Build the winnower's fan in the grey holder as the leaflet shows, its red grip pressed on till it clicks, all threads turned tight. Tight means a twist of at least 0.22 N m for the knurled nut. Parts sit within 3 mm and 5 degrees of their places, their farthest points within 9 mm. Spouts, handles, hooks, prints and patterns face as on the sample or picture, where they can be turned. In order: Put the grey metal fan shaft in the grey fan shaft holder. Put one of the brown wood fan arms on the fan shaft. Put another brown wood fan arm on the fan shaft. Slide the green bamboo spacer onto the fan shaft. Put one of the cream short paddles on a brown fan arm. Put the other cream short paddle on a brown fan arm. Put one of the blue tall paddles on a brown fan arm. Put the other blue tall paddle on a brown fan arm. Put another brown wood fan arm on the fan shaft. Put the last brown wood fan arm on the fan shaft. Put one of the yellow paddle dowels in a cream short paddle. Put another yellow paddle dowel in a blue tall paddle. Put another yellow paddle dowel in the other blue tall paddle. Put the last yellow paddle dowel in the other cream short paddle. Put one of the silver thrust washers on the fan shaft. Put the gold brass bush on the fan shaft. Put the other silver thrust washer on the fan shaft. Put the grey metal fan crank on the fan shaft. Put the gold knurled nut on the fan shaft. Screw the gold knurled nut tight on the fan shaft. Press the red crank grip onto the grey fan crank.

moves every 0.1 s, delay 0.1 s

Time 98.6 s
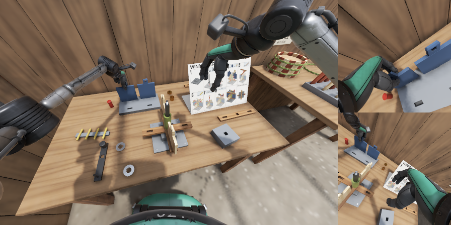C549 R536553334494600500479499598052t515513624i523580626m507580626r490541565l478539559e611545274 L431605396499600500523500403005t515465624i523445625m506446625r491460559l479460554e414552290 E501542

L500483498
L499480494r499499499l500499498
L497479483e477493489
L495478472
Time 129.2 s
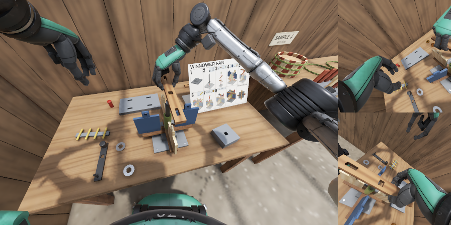C549 R499564343500600500402500478030t515522624i524567626m507568625r490543556l478542551e577545296 L446539317500600502522502403030t515475625i524431625m507431625r490460566l479461560e380523258 E501542

R496508499
R500506500
hold
Rt503527492
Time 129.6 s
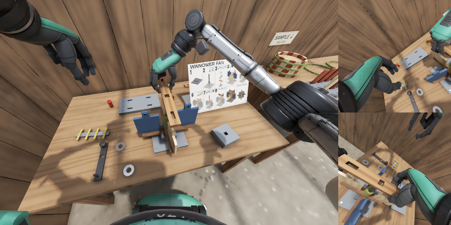C549 R497567342499600500402500478030t515522624i524567626m507567625r490543556l478542551e575546296 L446539317500600502522502403030t515475625i524431625m507431625r490460566l479461560e380523258 E501542

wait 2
R500500499498500499500
R500501499497500498500
R500501500497500499500
R500500500497500499500
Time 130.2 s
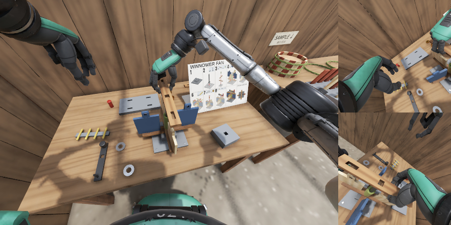C549 R497567342501600498402500478030t515522624i524567626m507567625r490543556l478542551e574546296 L446539317500600502522502403030t515475625i524431625m507431625r490460566l479461560e380523258 E501542

R500500499
R500500499499500499500
hold
hold
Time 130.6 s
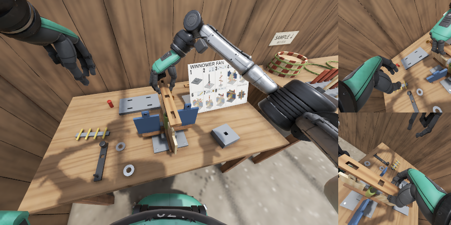C549 R497567342502600495402501478030t515522624i524567626m507567625r490543556l478542551e573546297 L446539317500600502522502403030t515475625i524431625m507431625r490460566l479461560e380523258 E501542

R500499500
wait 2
R500504500500501501500
R500509500
R500513500
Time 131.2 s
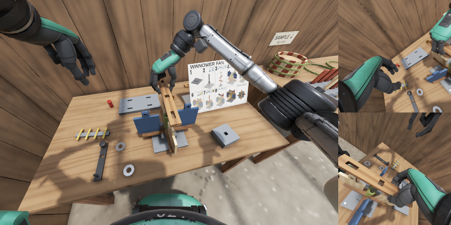C549 R497568342501600496402500479030t515522624i524567626m507567625r490543556l478542551e573546296 L446539317500600502522502403030t515475625i524431625m507431625r490460566l479461560e380523258 E501542

R500515500e503504499
R500516500
R500517500
R500518500
